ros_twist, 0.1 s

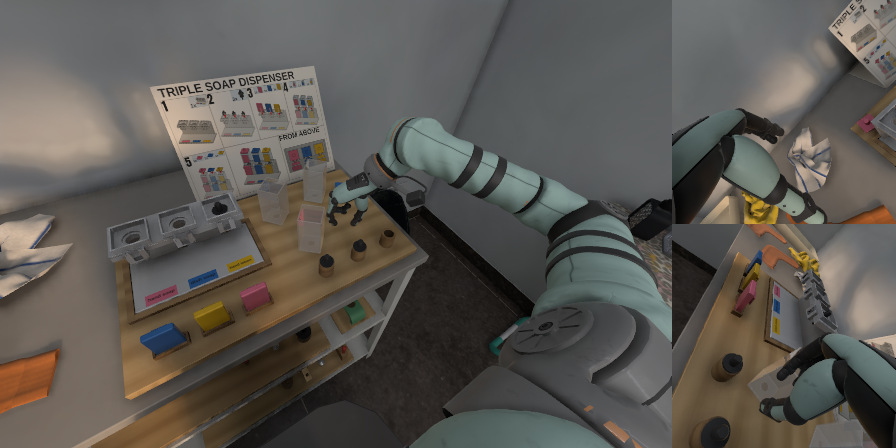R 425 -270 974, 1 1 -100, 47 88 1, 14, tips 13 20 105, 13 59 105, 6 36 63. L 499 262 1240, 0 0 -100, -100 0 0, 81, tips 13 10 103, 18 -89 104, 3 -90 105. Base. Head -31 41. Camera 128 -44 1370, 56 -39 -74, -51 -86 6

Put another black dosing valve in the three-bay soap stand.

right_twist: {linear: {x: -0.063, y: -0.074, z: -0.060}, angular: {x: 0.04, y: 0.06, z: 0.14}}
right_gripper: {position: 0.014}
right_thumb: {thumb_x: 0.000, thumb_y: 0.000, thumb_z: 0.000}
right_index: {index_x: 0.000, index_y: 0.000, index_z: 0.000}
right_middle: {middle_x: 0.000, middle_y: 0.000, middle_z: 0.000}
left_twist: {linear: {x: 0.001, y: -0.003, z: 0.000}, angular: {x: 0.00, y: 0.00, z: 0.00}}
left_gripper: {position: 0.081}
left_thumb: {thumb_x: 0.000, thumb_y: 0.000, thumb_z: 0.000}
left_index: {index_x: 0.000, index_y: 0.000, index_z: 0.000}
left_middle: {middle_x: 0.000, middle_y: 0.000, middle_z: 0.000}
cmd_vel: {linear: {x: 0.000, y: 0.000}, angular: {z: 0.00}}
head: {pan: 0.00, tilt: 0.00}
